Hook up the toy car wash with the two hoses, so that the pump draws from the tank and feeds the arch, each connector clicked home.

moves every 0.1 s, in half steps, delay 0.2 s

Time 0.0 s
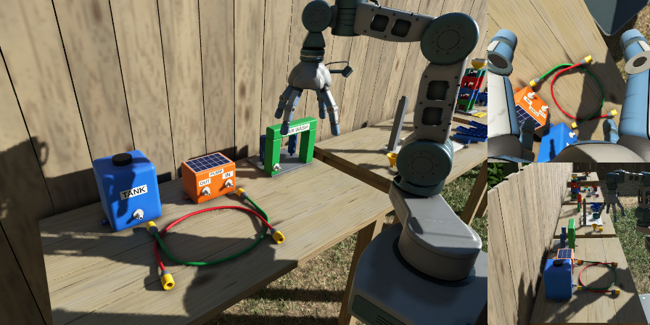C528 R548570444500600500431500427160t500407658i593500658m500593658r407500658e611514413

hold
B505500500
B518500500
B531500500
B536500500
B530500500
B515500500
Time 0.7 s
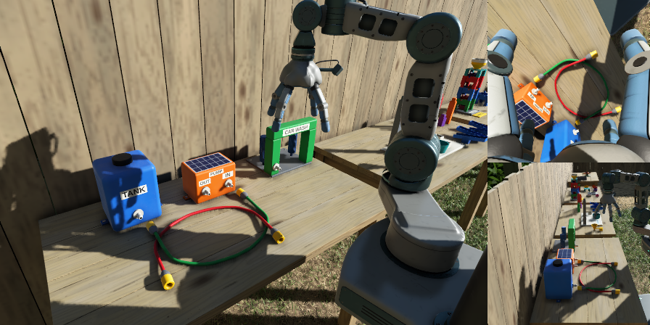C528 R541570450500600500431500427160t500407658i593500658m500593658r407500658e605514418

hold
hold
hold
hold
hold
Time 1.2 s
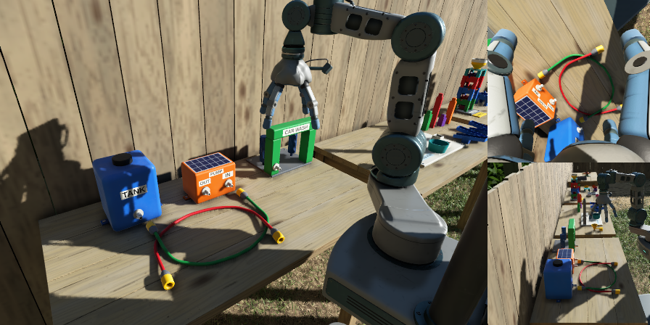C528 R537570454500600500431500427160t500407658i593500658m500593658r407500658e600514423

hold
hold
hold
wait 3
R492522506500510500500t500503500i497500500m500497500r503500500e501500498
R482548514500520500500t500512500i488500500m500488500r512500500e492500501
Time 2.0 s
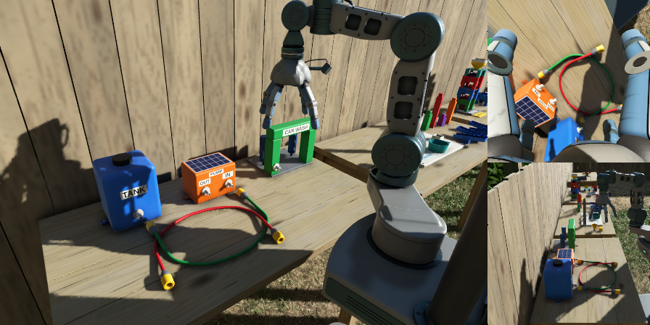C528 R537570454500600500431500427160t500407658i593500658m500593658r407500658e600514423

R473576522501532498500
R464594529502540501500t500511500i489500500m500489500r511500500
R461606532502544501500t500511499i490500499m500490499r510500499
R460606531502546501500t500511500i489500500m500489500r511500500
R458608530502546501500t500511500i489500500m500489500r511500500
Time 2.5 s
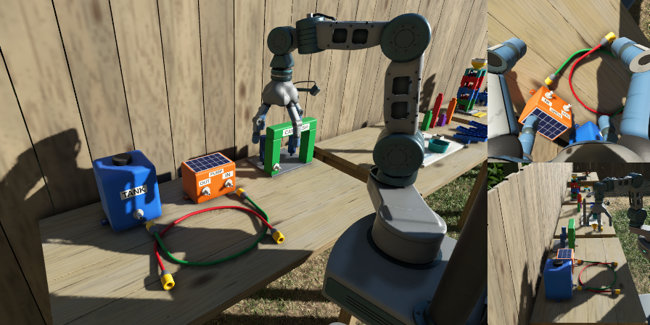C528 R530588460500600500415500447141t500420658i580500658m500580658r420500658e594515425

R460608531502546501500t500512500i489500500m500489500r511500500
R461608532503546503500t500512500i489500500m500489500r511500500
R458606533505542507500t500511500i489500500m500489500r511500500
R460602531511538512500t500512500i489500500m500489500r511500500
R464594529515532516500t500512500i489500500m500489500r511500500
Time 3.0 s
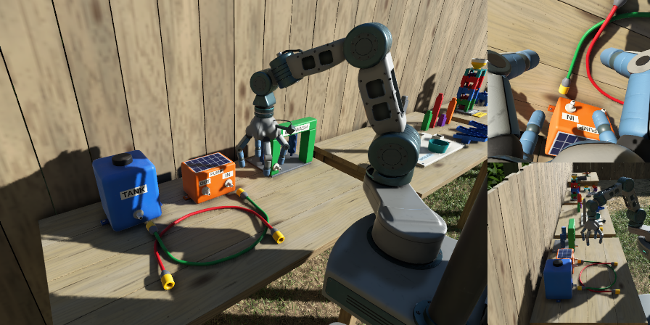C528 R519617468500600501401500487106t500439658i564500658m500564658r436500658e577520434

R472572523518520519500t500511500i488500500m500488500r512500500
R480548517518512519500t500505500i488500500m500489500r512500500
R489522509514506512500t500504500i495500500m500495500r505500500
hold
Rt500507499i493500498m500492498r507500498
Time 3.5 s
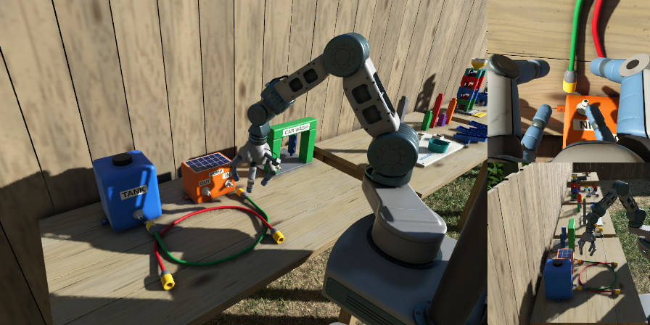C528 R511636474489598513401488506077t500454658i549500658m500550658r451500658e567526438

R500500500t500501500i497500500m500497500r503500500
R500504500t500505500i495500500m500495500r505500500
R497522503498498499500t500504500i496500500m500496500r504500500
R492542506495496496500t500505500i495500500m500495500r505500500e479528518
R489560509494496498500i495500500m500495500r505500500
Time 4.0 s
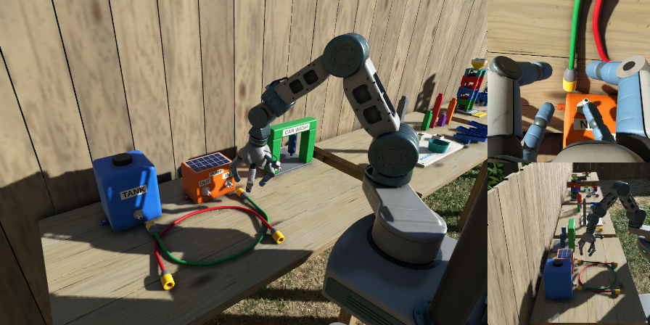C528 R511637475487598516401486507065t500459658i543500658m500543658r457500658e567526438

R492568509494498498500t500507498i490500497m500490497r510500497
R495560506t500501500i498500500m500498500r502500500
R497544503t500499500
R500522500500498500500t500497501
hold
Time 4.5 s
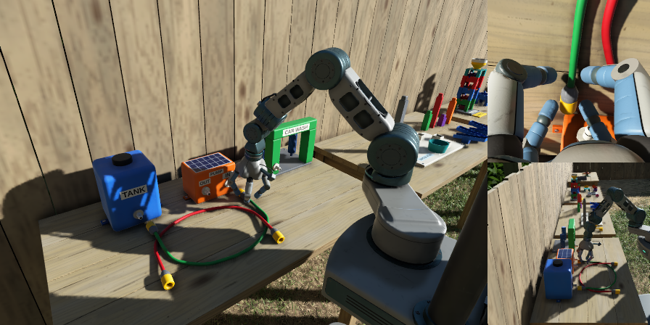C528 R509653477490599511401489505051t500465657i535500656m500535656r465500656e559535444

R500500500500500500500
hold
R500502500t500505500i495500500m500495500r505500500
Rt500511500i489500500m500488500r511500500
Rt500511500r512500500
Rt500511500i489500500m500488500r512500500
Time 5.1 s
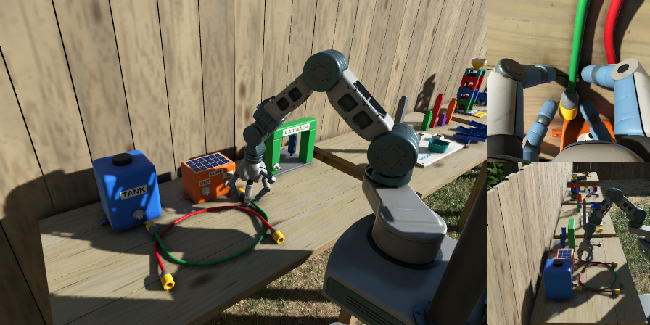C528 R509654477490599511401489505053t500464657i536500657m500536657r464500657e557536445

Rt500511500i489500500m500501500r499500500
Rt500506497i491500496m500488495r512500495
Rt500519489i470500482m500464480r537500480
Rt500529479i455500464m500448463r553500462
Rt500531478i453500460m500446456r556500455
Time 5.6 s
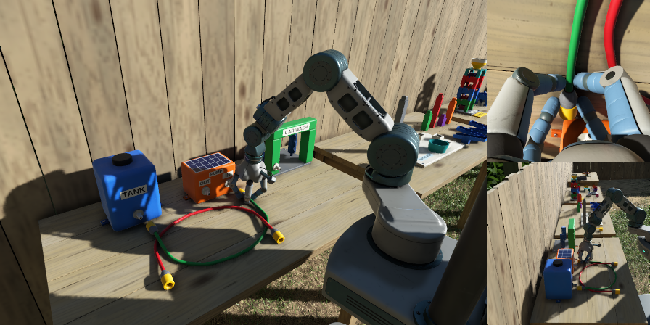C528 R509654477489599512401489505027t500482656i521500657m500527657r471500658e557536445

Rt500528480i457500463m500447457
Rr554500456
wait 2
R515480489500500500500
R533456478502500501500
R556432475505502504500
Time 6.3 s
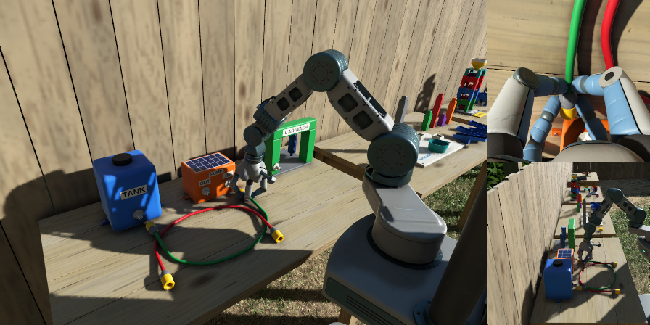C528 R509654477489599512401488505020t500486653i516500654m500525657r474500658e558536445

R578428486506504505500
R596448515505506504500
R605474544503508503500
R606492564502508501500
R603502571502508501500
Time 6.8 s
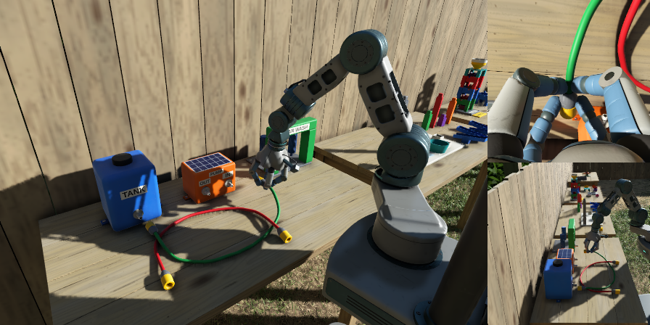C528 R525639474486598517401484507020t500486653i516500654m500525657r474500658e577524437

R593514573503508500500
R578524568501506498500
R550532555500504500500
R525532541
R508520521501502498500
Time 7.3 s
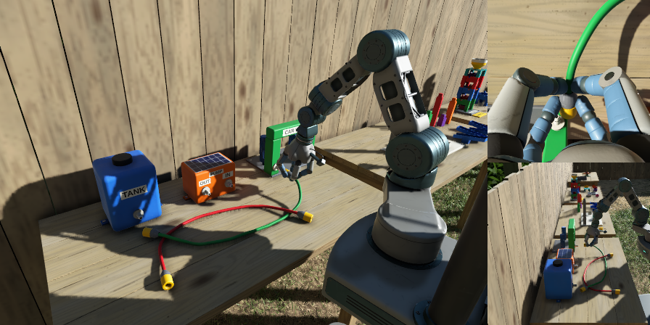C528 R552642494486597519402483514020t500486653i516500654m500525657r474500658e591524444

R502506507
Re507506495
hold
hold
hold
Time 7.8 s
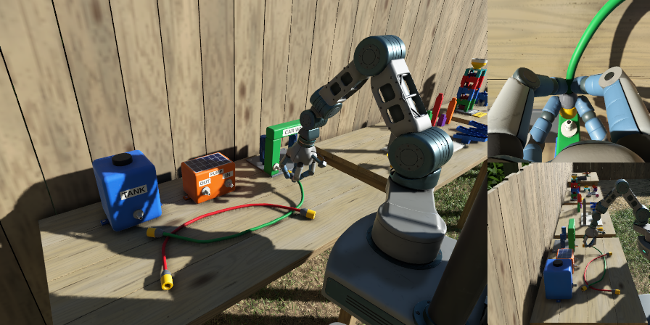C528 R554646498486597520403483515020t500486653i516500653m500525657r474500658e591527448

hold
hold
R490500515500498500500
R481500528500496500500
R479502533
